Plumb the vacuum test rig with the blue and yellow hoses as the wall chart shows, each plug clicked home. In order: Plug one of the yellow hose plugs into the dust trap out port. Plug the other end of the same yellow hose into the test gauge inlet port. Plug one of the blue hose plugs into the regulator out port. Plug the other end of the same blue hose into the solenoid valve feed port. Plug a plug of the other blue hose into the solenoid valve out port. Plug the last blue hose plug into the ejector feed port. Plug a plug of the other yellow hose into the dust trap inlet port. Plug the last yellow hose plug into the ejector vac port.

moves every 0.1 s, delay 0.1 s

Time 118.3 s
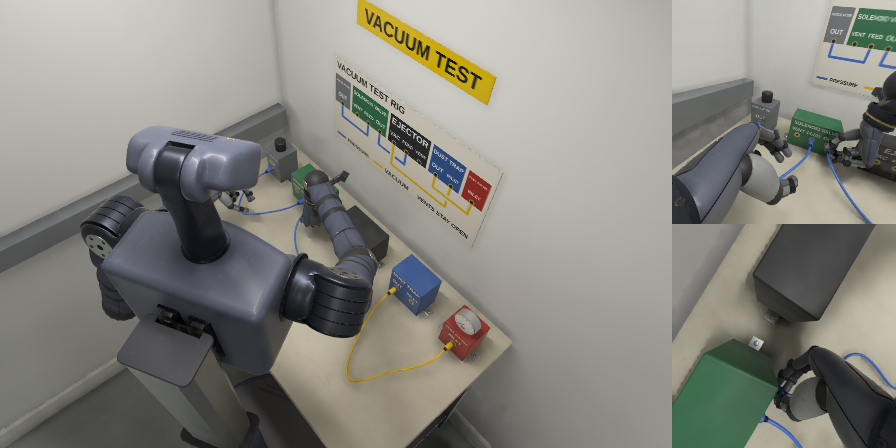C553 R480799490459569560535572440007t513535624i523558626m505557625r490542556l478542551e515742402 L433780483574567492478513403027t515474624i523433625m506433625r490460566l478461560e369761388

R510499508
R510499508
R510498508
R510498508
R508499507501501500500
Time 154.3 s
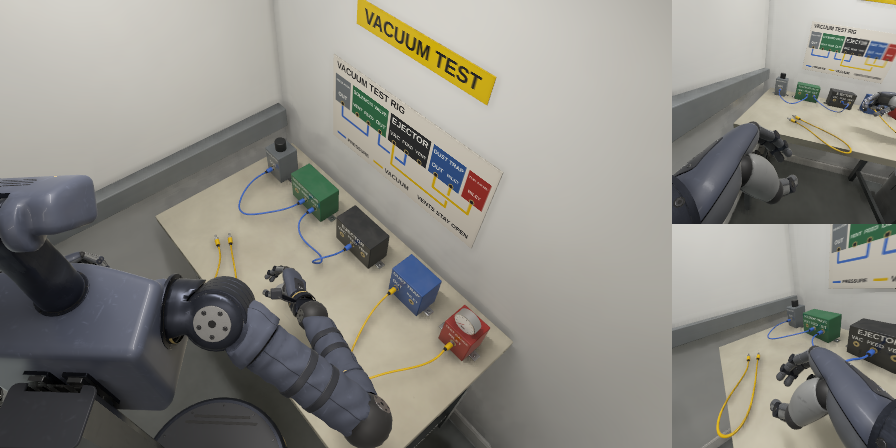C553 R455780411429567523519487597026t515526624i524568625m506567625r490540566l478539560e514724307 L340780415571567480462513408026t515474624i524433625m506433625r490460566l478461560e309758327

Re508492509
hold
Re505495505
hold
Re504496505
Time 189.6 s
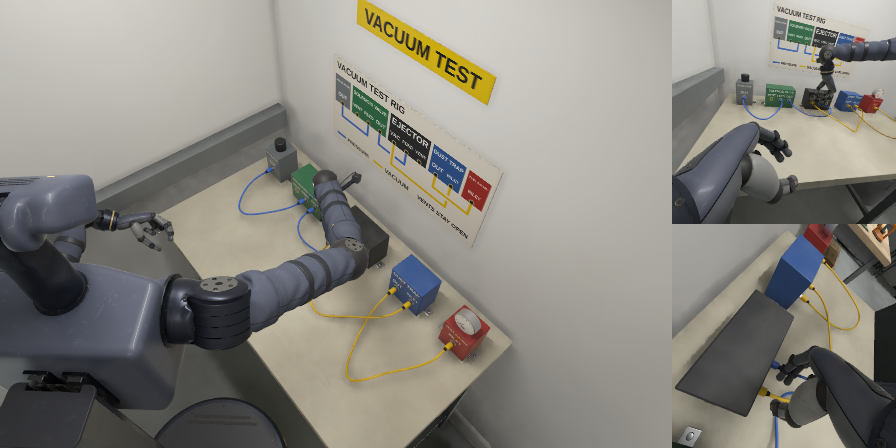C553 R501789459480594527553533422027t515526625i523567625m507569626r490540566l478539559e507718391 L376780446561567457434513426026t515474624i524433625m506433625r490460566l478461560e321758373

R480468469499484500500m499499500e525481478
R478469468499484500500e521483480
R477470468499484501500
R477472469500484501500
R480476472500485501500
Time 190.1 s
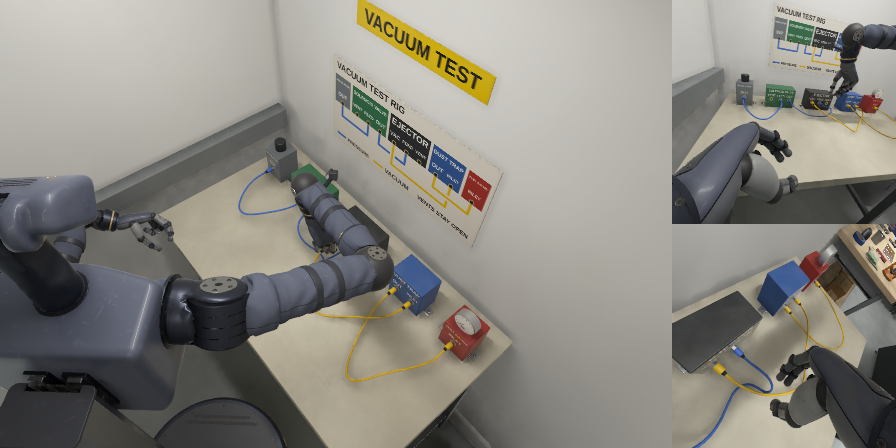C553 R490772441474595520574533441026t515526625i523567625m506568626r490540566l479539559e520709379 L376780446561567457434513426026t515474624i524433625m506433625r490460566l478461560e321759373

R488486483500491501500
R496495495
hold
hold
hold
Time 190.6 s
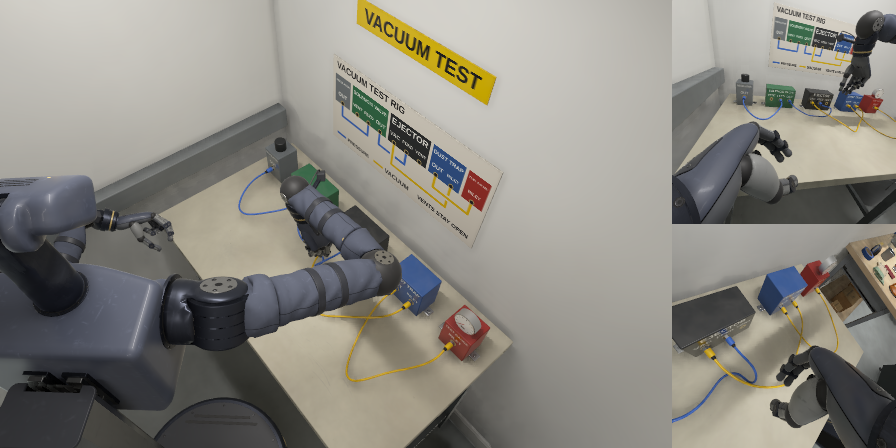C553 R485767435471594517579533449026t515526625i523567625m506568626r490540566l479539559e523706375 L376780446561567457434513426026t515474624i524433625m506433625r490460566l478461560e320759373

hold
hold
hold
hold
hold
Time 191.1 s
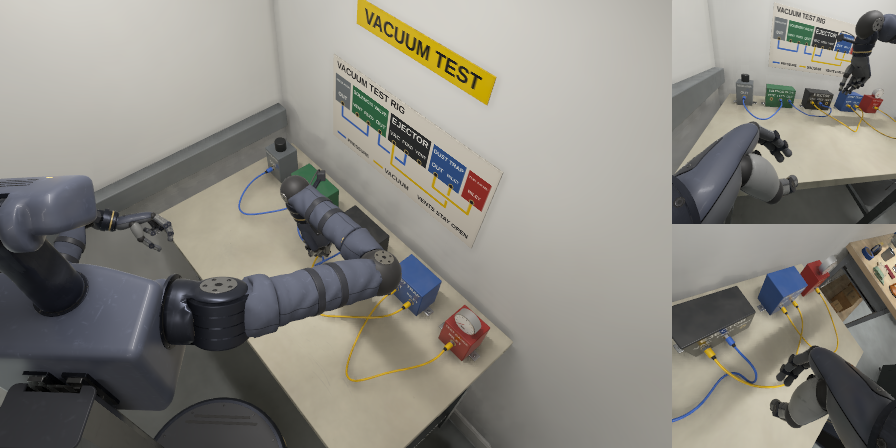C553 R485767435471594517579534449026t515526625i523567625m506568626r490540566l479539559e523706375 L376780446561567457434513426026t515474624i524433625m506433625r490460566l478461560e320759373

hold
hold
hold
hold
hold
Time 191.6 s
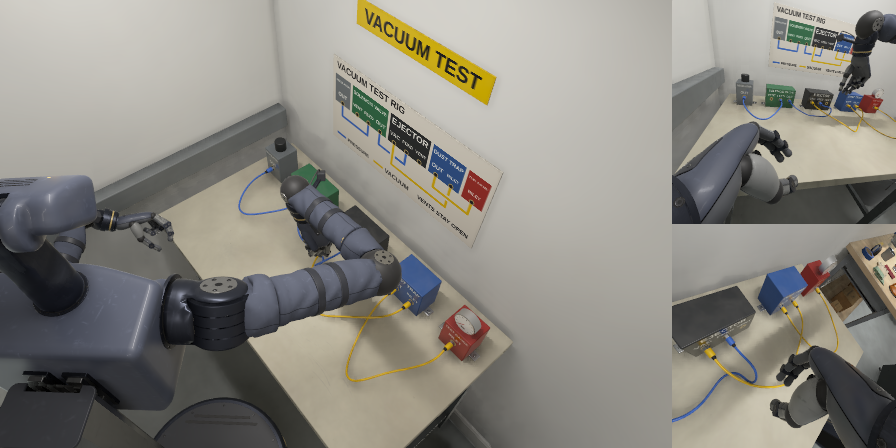C553 R485767435471594517579534449026t515526625i523567625m506568626r490540566l479539559e523706375 L376780446561567457434513426026t515474624i524433625m506433625r490460566l478461560e320759373

done
